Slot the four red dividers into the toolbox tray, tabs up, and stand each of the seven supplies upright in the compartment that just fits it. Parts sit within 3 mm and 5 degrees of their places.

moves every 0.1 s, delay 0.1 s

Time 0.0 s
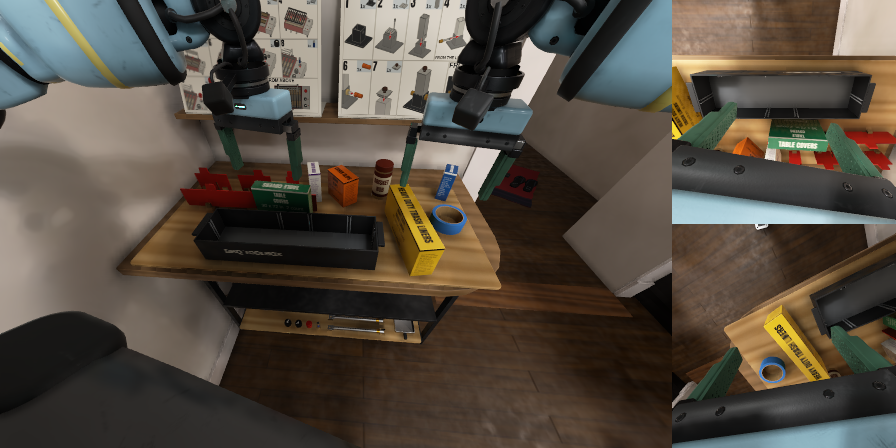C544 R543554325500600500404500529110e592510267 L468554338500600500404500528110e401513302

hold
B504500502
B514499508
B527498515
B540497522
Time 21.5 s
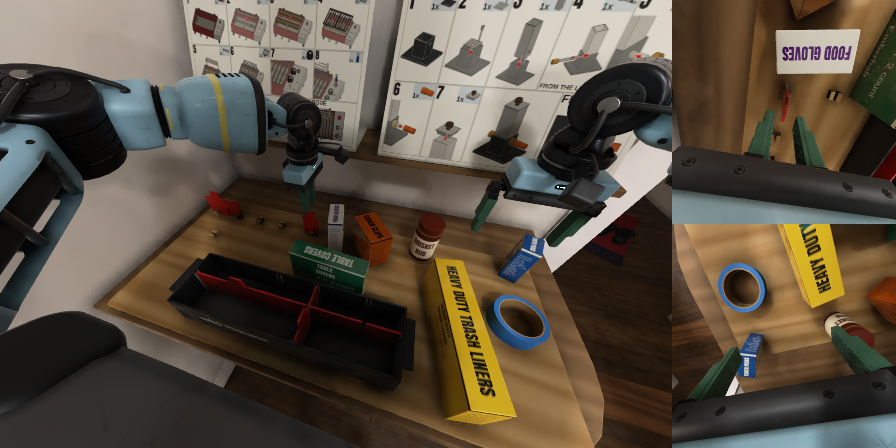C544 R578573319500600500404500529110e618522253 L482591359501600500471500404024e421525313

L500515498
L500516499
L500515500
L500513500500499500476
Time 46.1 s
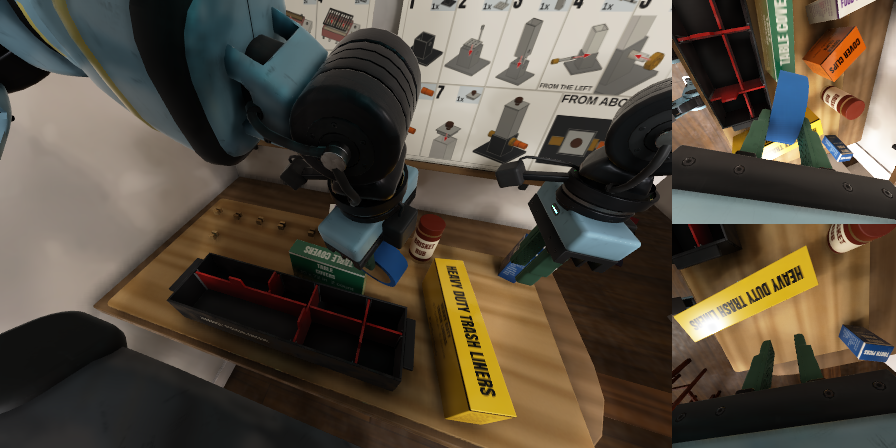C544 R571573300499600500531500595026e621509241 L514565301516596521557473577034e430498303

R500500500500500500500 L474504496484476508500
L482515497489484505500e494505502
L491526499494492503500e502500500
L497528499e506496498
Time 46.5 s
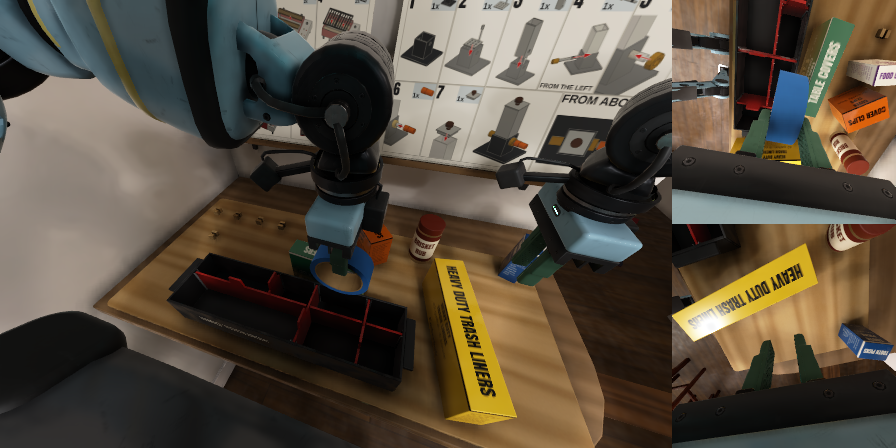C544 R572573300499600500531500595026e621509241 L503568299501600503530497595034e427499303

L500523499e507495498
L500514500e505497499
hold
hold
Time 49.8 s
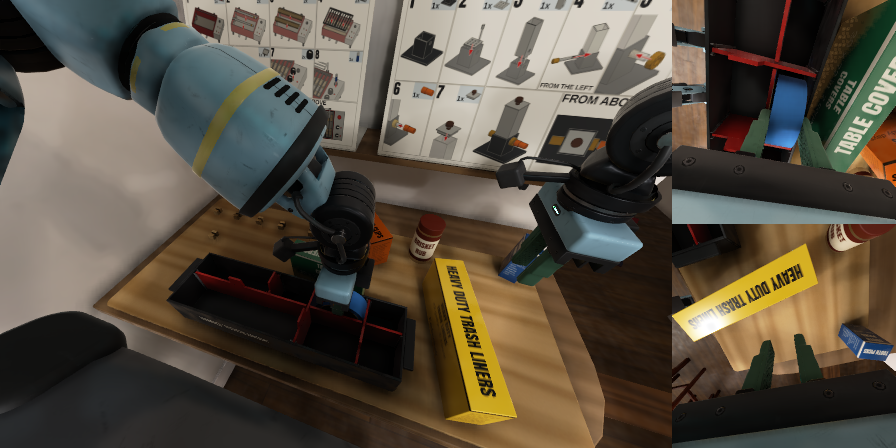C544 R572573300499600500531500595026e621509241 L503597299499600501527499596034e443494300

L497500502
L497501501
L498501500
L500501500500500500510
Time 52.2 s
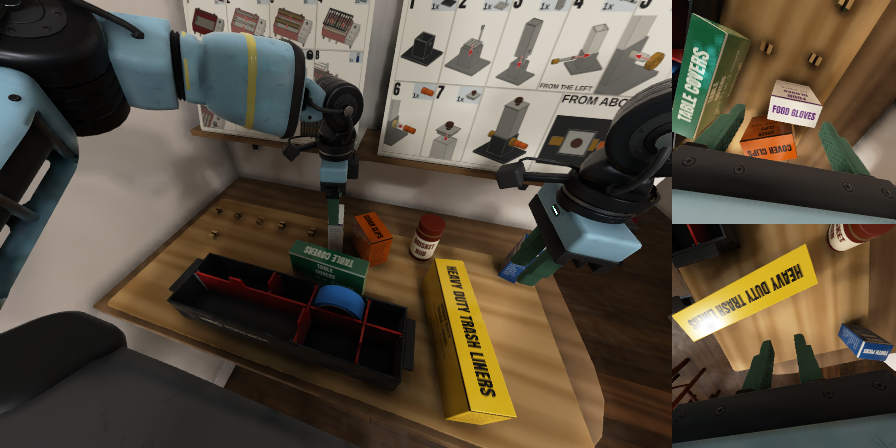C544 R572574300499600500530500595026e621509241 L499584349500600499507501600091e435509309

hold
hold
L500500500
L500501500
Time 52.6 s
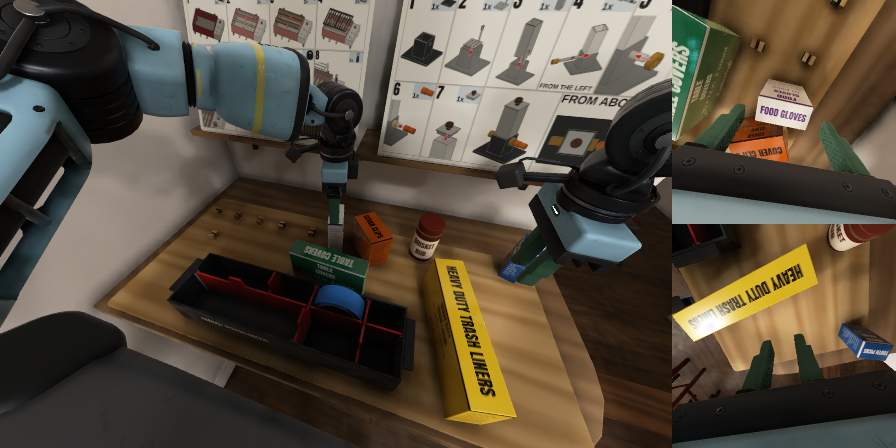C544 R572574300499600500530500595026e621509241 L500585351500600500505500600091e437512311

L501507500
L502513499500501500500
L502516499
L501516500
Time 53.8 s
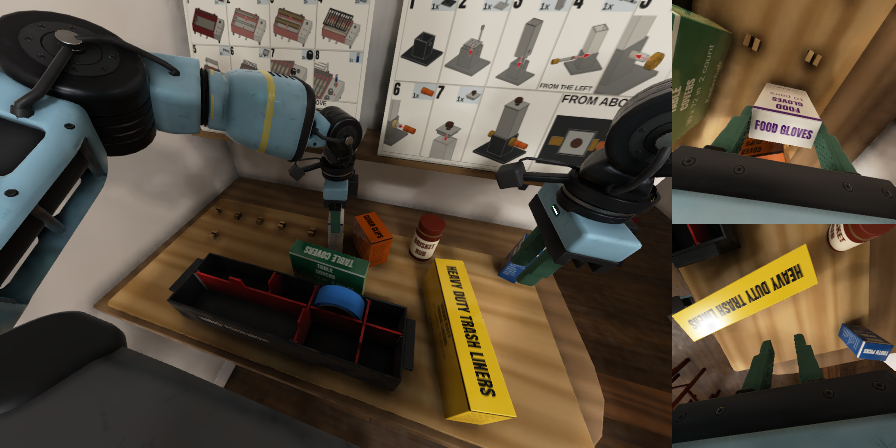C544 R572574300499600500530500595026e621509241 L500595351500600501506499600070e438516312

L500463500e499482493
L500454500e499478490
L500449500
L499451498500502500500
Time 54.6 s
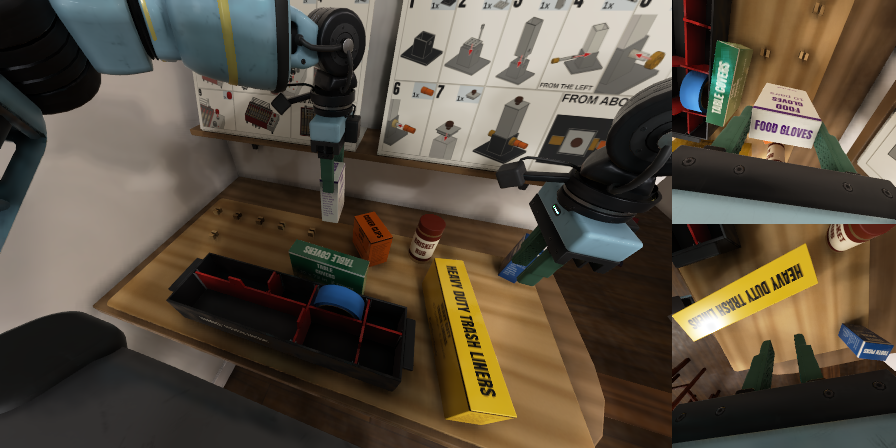C544 R572573300499600500531500595026e621509241 L498563346500600501527499596070e433503306

L486493472499533500500
L486496471500533501500
L486496471500534501500
L486497471500534500500
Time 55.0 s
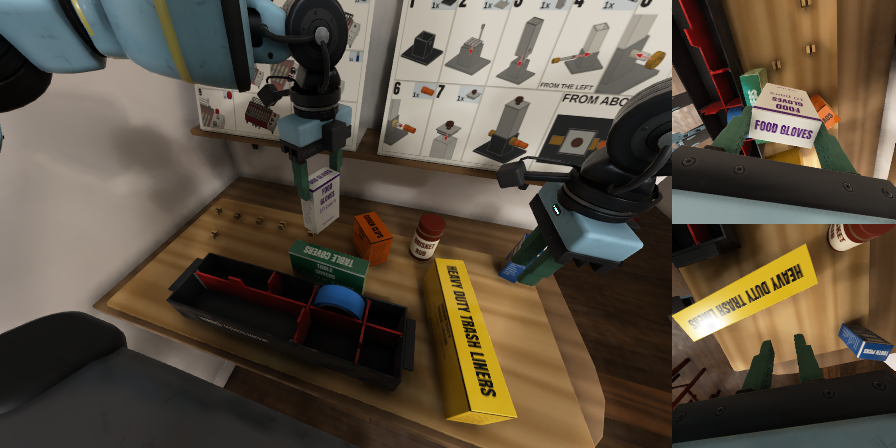C544 R572573299499600500530500595026e621509241 L492560333499600501569500572070e422502304

L486497471499533500500e477511500
L486496471499533500500e479513501
L486497472499533500500e481508498
L487498472500533500500
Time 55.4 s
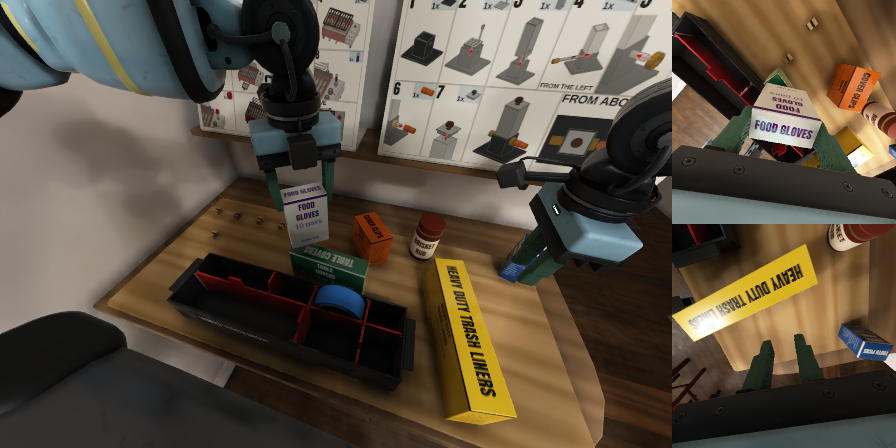C544 R572573300499600500530500595026e621509241 L486559321500600501596500529070e412506303

L488501473500531500500
L488504475499528501500
L490512480499523501500
L492520484499518500500
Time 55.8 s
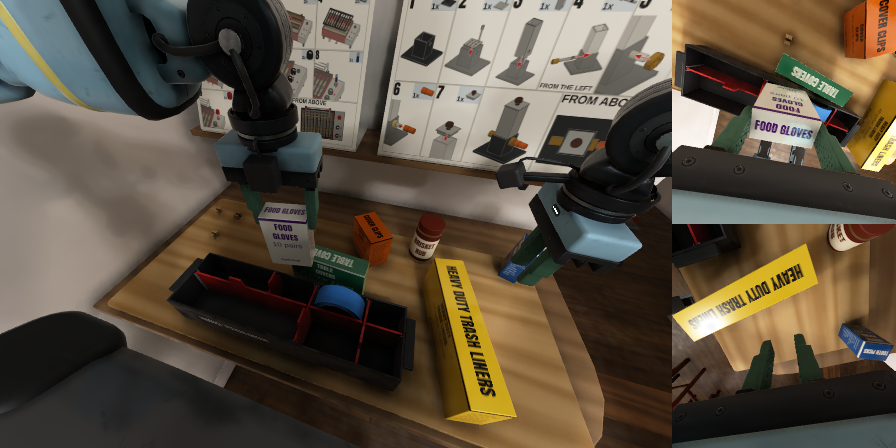C544 R572573300499600500530500595026e621509241 L481560309499600500599501484070e405509302

L496524491500511500500
L499523497e498508503
L500514500e499503501
hold
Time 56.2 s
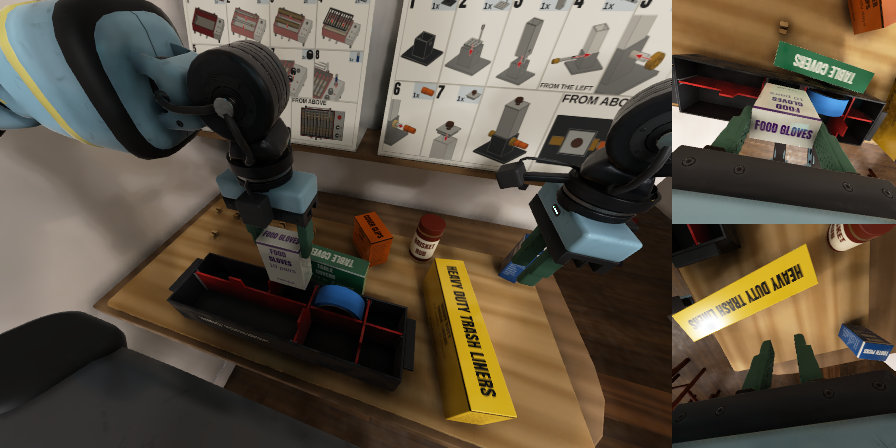C544 R572573300499600500531500595026e621509241 L479570306499600500596501471070e403513303

hold
L500500498
L500503496
L500512497500500499500
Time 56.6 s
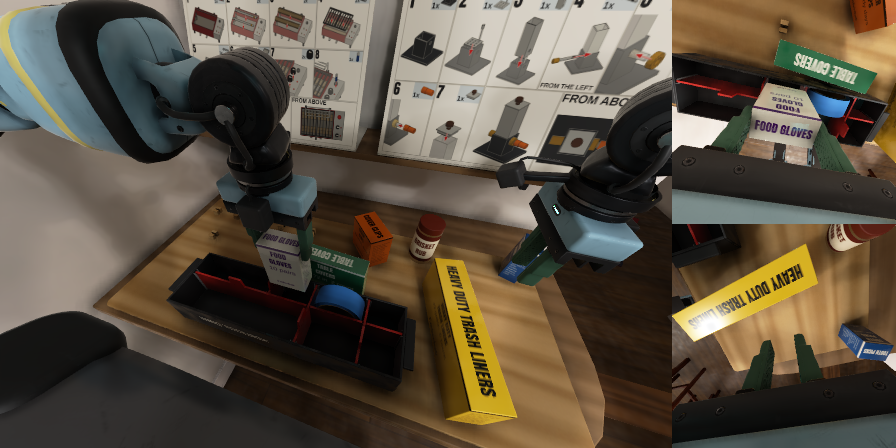C544 R572573300499600500530500595026e621509241 L479570306499600500596501471070e402513303

L500523499
L500532500
L500535500
L500534500e502511505
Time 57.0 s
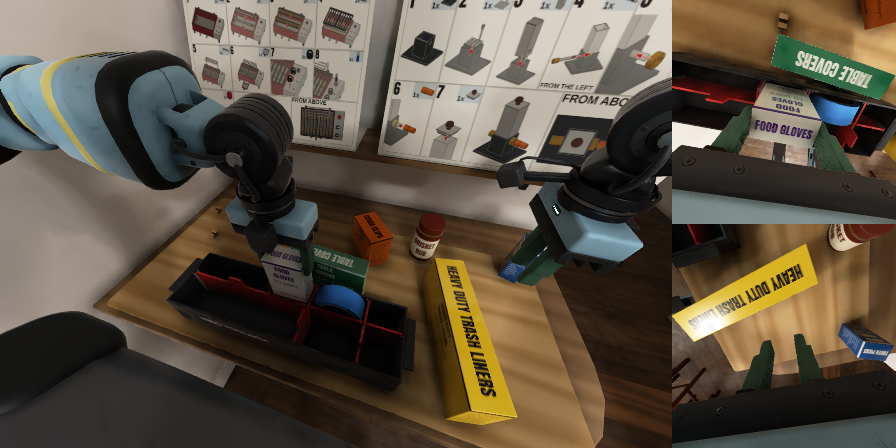C544 R572573300499600500530500595026e621509241 L479581305500600500596500471070e402517304

L499530501e502510504
L499523501500500500500
L499516500
L500508500
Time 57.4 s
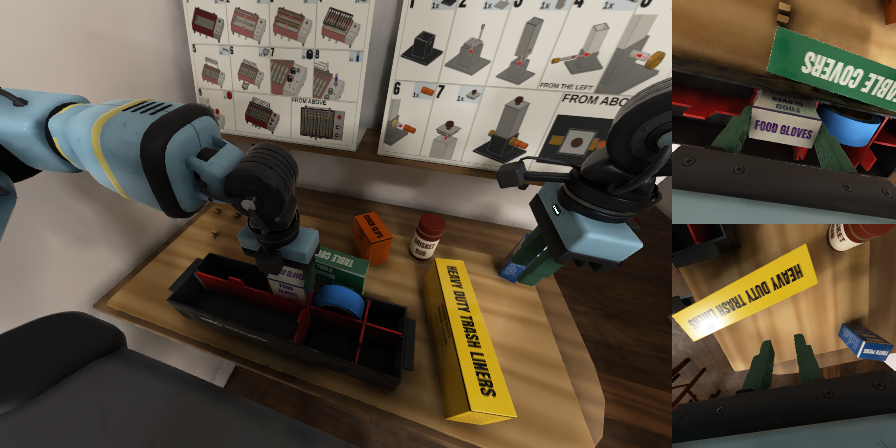C544 R572573300499600500530500595026e621509241 L479593305500600500596500472070e403523307

hold
hold
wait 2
L500502500500500500512
hold
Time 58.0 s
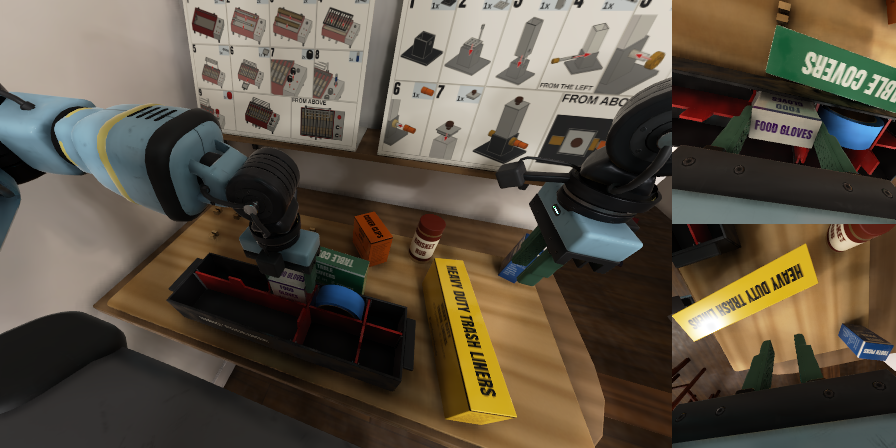C544 R572573300499600500530500595026e621509241 L479594306500600500596500471070e403523307

hold
hold
R504498504500495499530 L499493500
R513495510499487498500 L499479500
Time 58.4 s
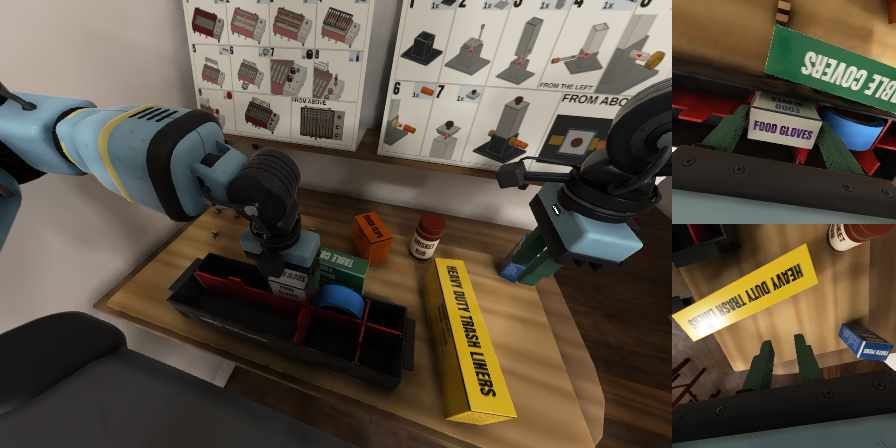C544 R572573300499600500530500595026e621509241 L479594305499600500596501471082e404523307

R521497517499479496500 L497469505
R528505522500472495500 L492468512
R531511525500469494500 L484472522
R532513526501468494500 L476476533e478496487
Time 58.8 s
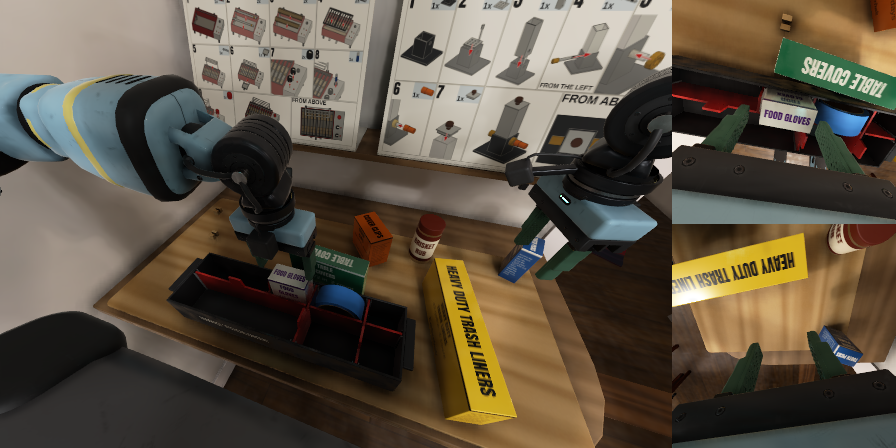C544 R580573306504600500502500600056e621511243 L477583308500600501596500471082e400520305

R531512527502467494500 L473479538
R532512527503467494500 L473481537
R531513527503468494500e502509502 L477488531
R529513526504470495500 L482498524
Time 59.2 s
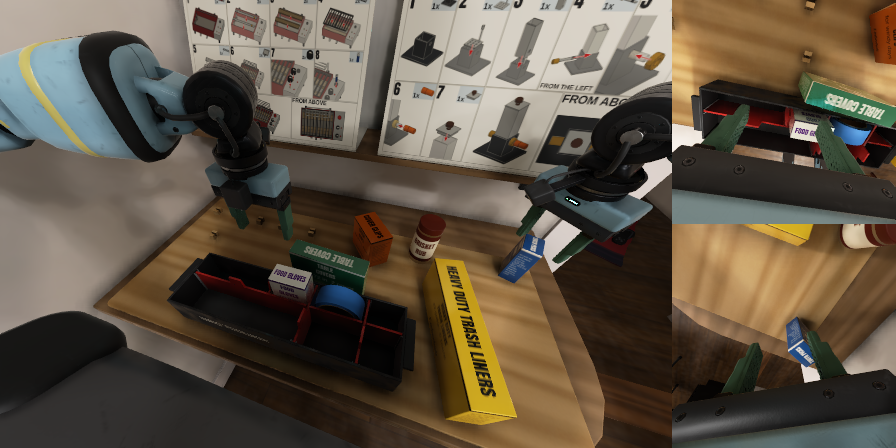C544 R594579318511599506454500589056e622517246 L466573323500600500596500471082e392520299

R524514522504474496500 L488503516
R519518516503480497500 L495503507
R512515510502488498500
R505507504501495499500
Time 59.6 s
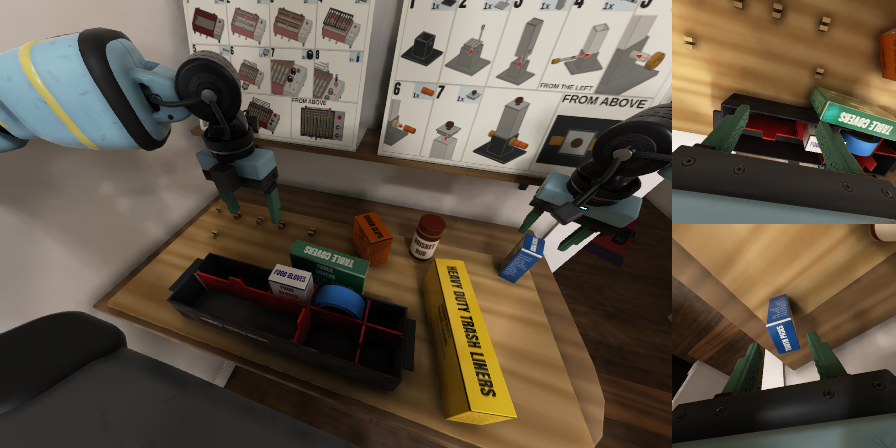C544 R604585328513598516424499565056e623522247 L461573330500600500596500471082e390521298

R500501501
hold
hold
R501507501
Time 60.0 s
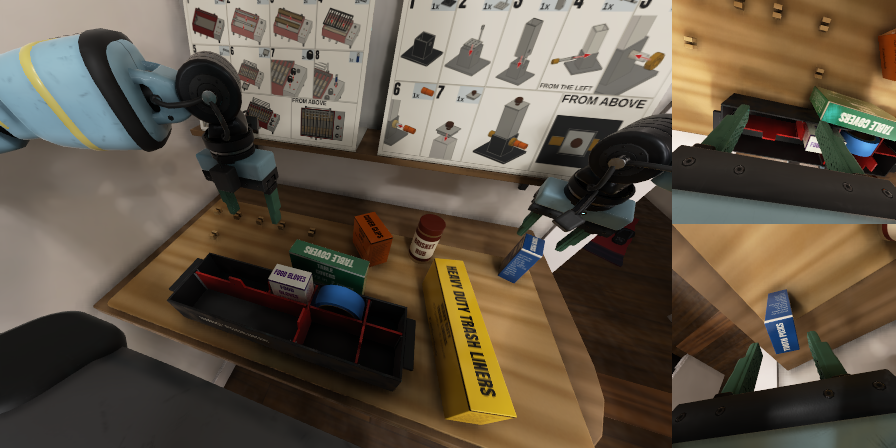C544 R605587329513598517421500562056e623523247 L461573330500600500596500471082e390521298

R502513502
R502516502
R502516503
R502515502
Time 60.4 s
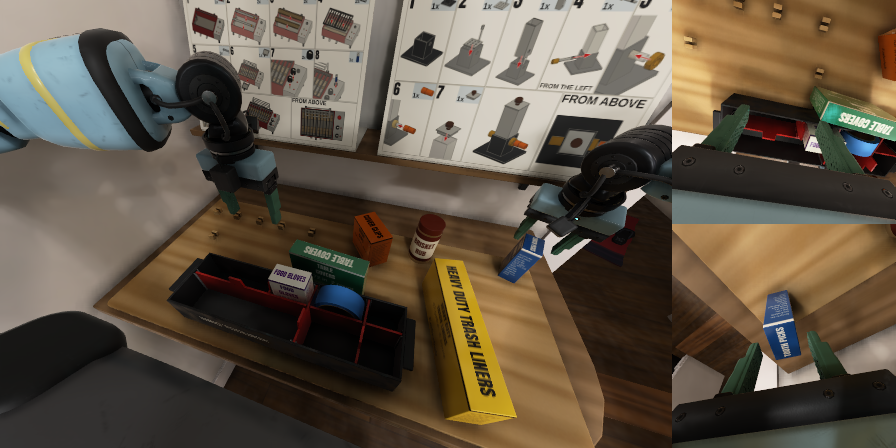C544 R606592329513598517421500562056e623526248 L461573330500600500596500471082e390521298

R502513502501500499460
R501508501501500499460
R500503501500500500460
R500500500500500501464
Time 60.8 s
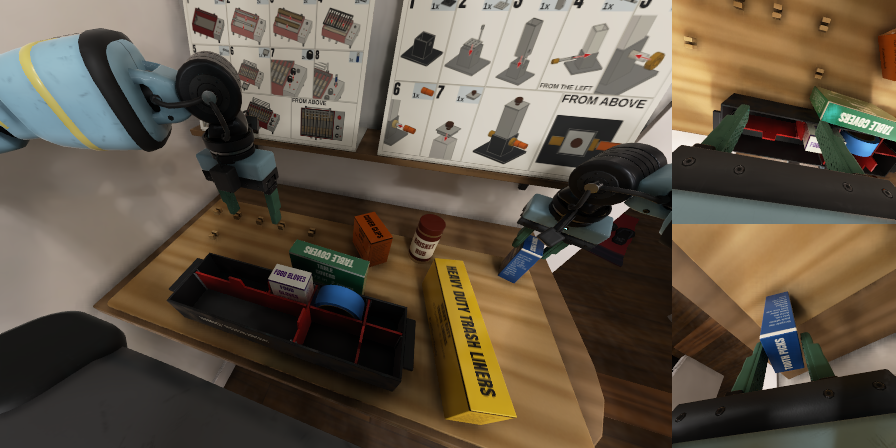C544 R607597330514597518421500562036e623528249 L461573330500600500596500471082e390521298

R499498500
R498490498500500500500
R497478496
R495465494e500481492
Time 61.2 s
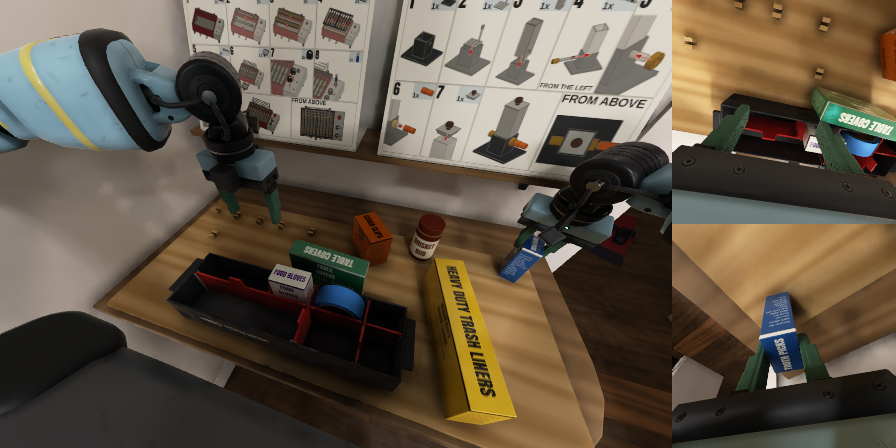C544 R606595330513598518421499562035e623528249 L461573330500600500596500471082e390521298

R494457492e498477493
R492453492500501500500
R488456491499503500500
R477467489499509500500
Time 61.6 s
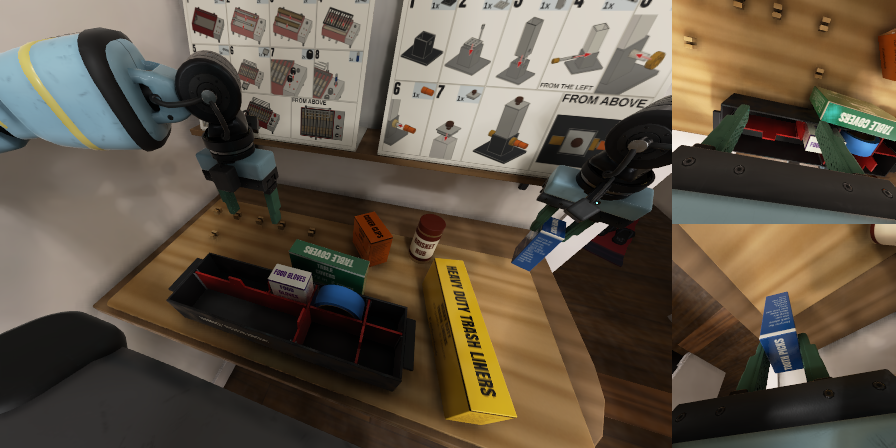C544 R603578327513597518422499562035e623519245 L461573330500600500596500471082e390521298

R463478485500515500500 L500500500
R451490481500520500500
R445496479500523500500e481482512
R442499478499525500500e476482516
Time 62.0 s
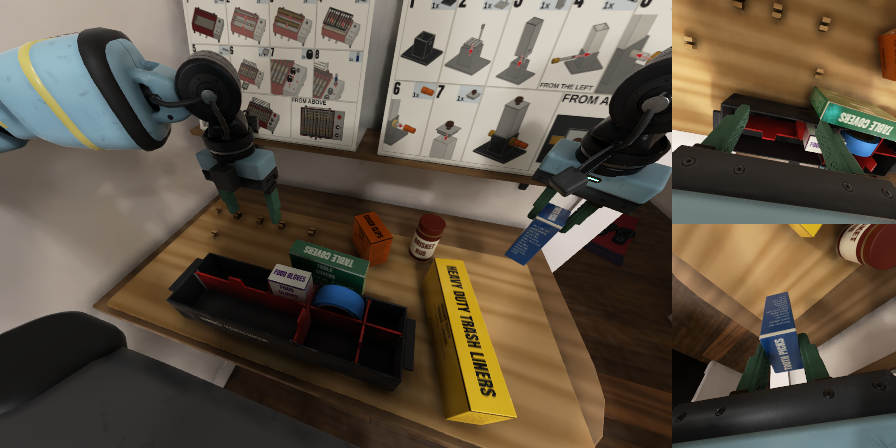C544 R589567320517597515436499577035e619512246 L461573330500600500596500471082e390521298

R442499478499525501500e473482517
R442499478500525501500e470484518
R443499478500525501500e468484517
R442500477500525501500
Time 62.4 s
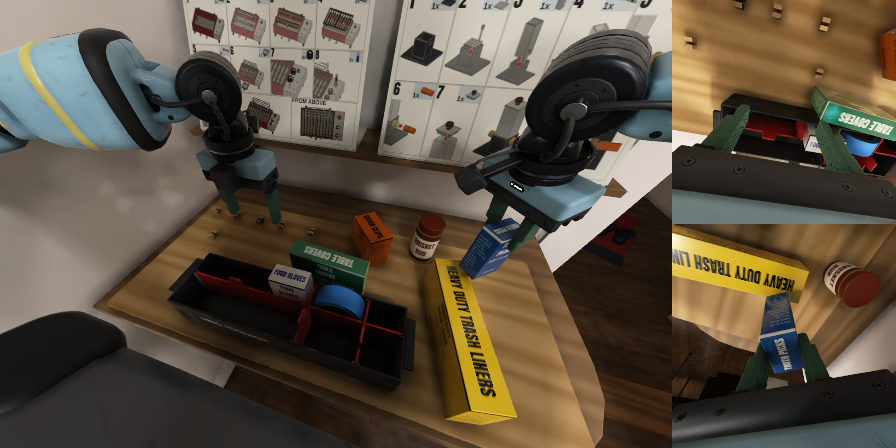C544 R564567310521598507469500595034e607504253 L461573330500600500596500471082e390521298

R442499478500524500500
R443500478499524500500
R444501479499524501500
R453509482500520501500e470504517
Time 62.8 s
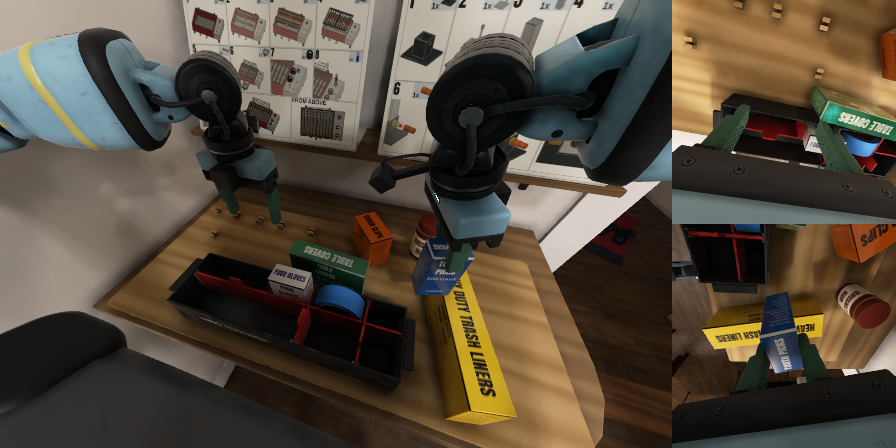C544 R539567300522598499505500600034e590498260 L461573330500600500596500471082e390521298

R464516486500516500500e477510516
R481522491500509500500e487511512
R494521496500503501500e497508506
R501513499500501501500
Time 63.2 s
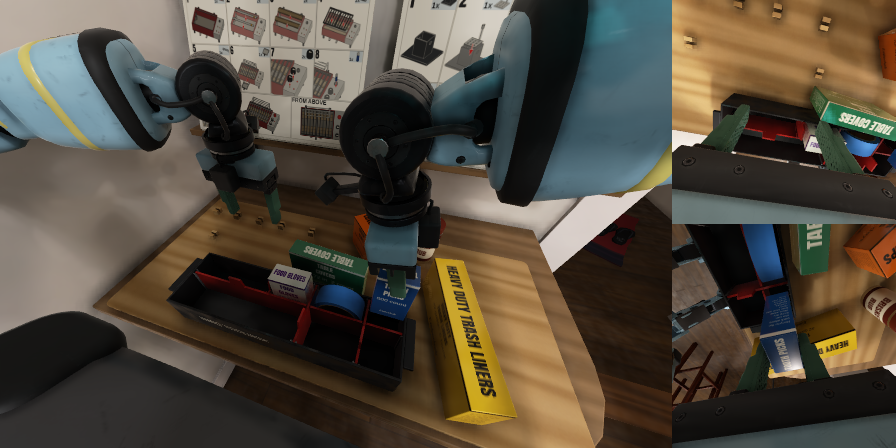C544 R523573293521597493528500596034e580501266 L461573329500600500596500471082e390521298

hold
hold
hold
R501501500
R501503500501499499500
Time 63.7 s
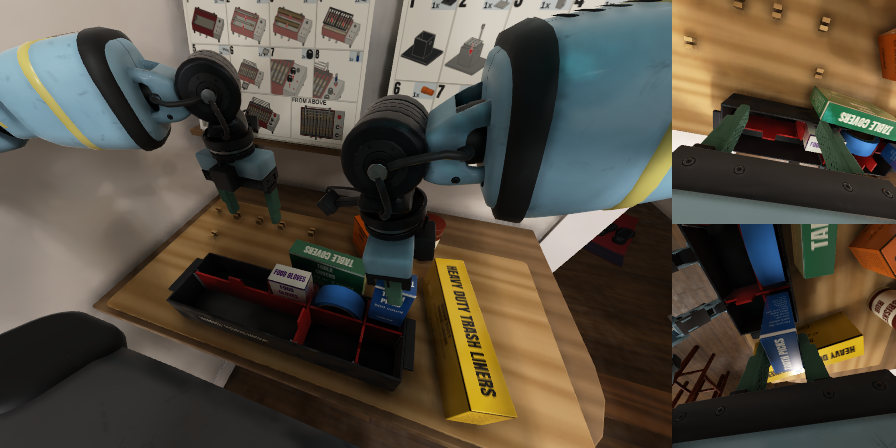C544 R523576293520598493529501596034e580502267 L461573329500600500596500471082e390521298

R501511500
R500518500
R500525500
R501528500
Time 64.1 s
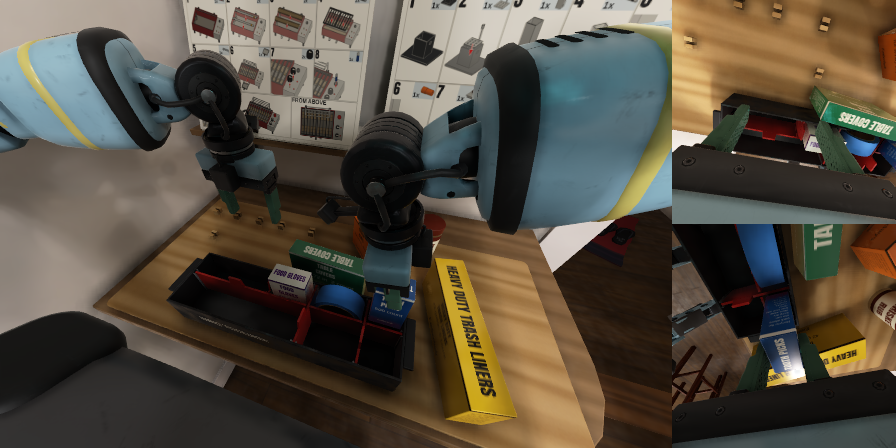C544 R524581293521598494528500596034e580503268 L461573330500600500596500471082e390521298

R501526500
R501522500
R500518500
R500513501
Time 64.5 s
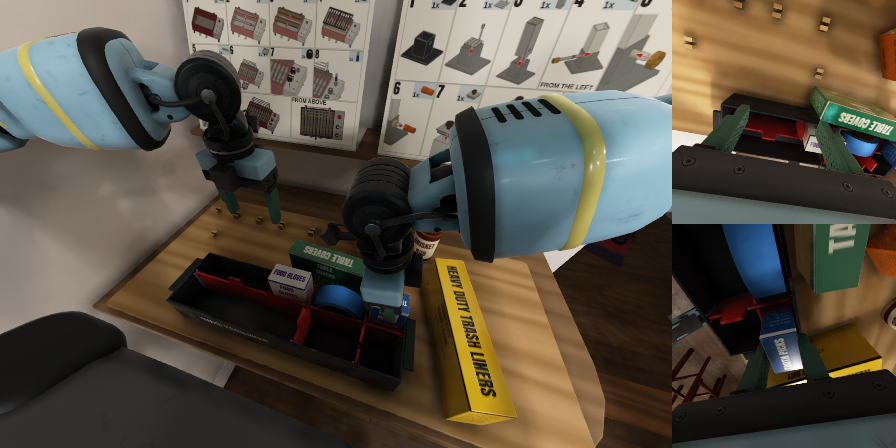C544 R524592293521598494528500596034e579509271 L461573329500600500596500471082e390521298

R500507500
hold
hold
R499501500
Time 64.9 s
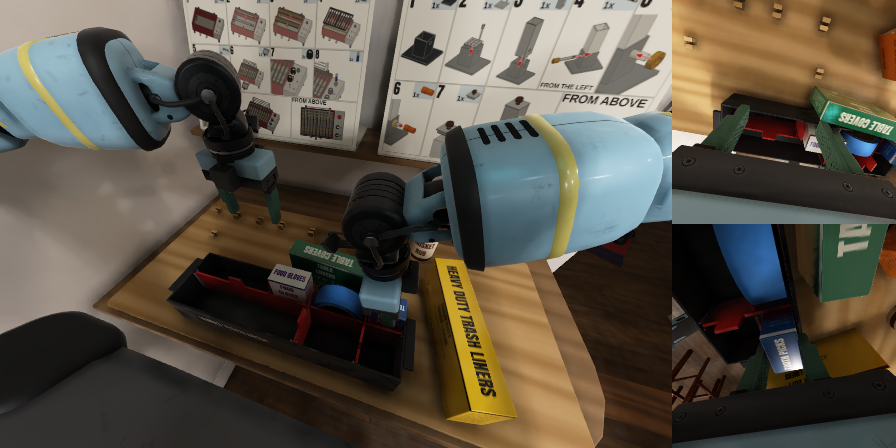C544 R524595293522597494528500596034e579511272 L461573330500600500596500471082e390521298

R499501500500500500512
hold
hold
hold
